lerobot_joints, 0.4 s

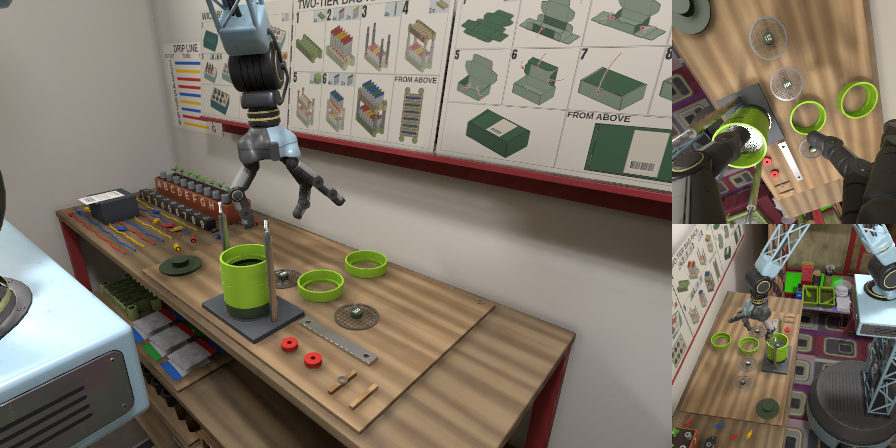R joints -18 30 8 116 -13 33 63, 603 224 975, 4 -4 -100, 88 -47 6, 78, tips 0 -59 176, 30 125 157, 0 42 178, -30 124 157. Torso joints 556. Base. Camera 81 -400 1275, 69 62 -38, 66 -75 -2
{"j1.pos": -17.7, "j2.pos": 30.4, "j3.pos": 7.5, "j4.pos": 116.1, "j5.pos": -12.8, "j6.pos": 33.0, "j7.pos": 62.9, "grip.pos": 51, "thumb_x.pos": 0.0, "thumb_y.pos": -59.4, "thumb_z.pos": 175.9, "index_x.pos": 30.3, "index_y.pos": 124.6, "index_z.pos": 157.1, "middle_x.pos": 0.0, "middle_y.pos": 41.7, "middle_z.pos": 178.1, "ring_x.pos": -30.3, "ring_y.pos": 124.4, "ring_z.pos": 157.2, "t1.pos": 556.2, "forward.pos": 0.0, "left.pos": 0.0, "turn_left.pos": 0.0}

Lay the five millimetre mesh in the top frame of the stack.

{"j1.pos": -18.1, "j2.pos": 41.5, "j3.pos": 7.8, "j4.pos": 108.4, "j5.pos": -12.3, "j6.pos": 30.2, "j7.pos": 61.3, "grip.pos": 30, "thumb_x.pos": 0.0, "thumb_y.pos": -43.6, "thumb_z.pos": 175.9, "index_x.pos": 30.3, "index_y.pos": 125.1, "index_z.pos": 157.1, "middle_x.pos": 0.0, "middle_y.pos": 23.0, "middle_z.pos": 178.2, "ring_x.pos": -30.3, "ring_y.pos": 124.9, "ring_z.pos": 157.3, "t1.pos": 556.2, "forward.pos": 0.0, "left.pos": 0.0, "turn_left.pos": 0.0}
